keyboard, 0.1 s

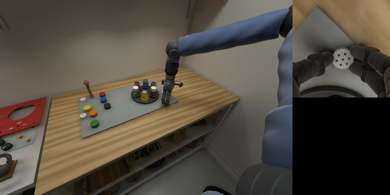R 147 542 627, -1 100 -1, -38 -1 -93, 25, tips 0 -24 175, 15 23 177, -15 24 177. Base. Camera 1433, 0 64 77, 100 0 0

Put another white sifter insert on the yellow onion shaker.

> a2 r11 w1 x15
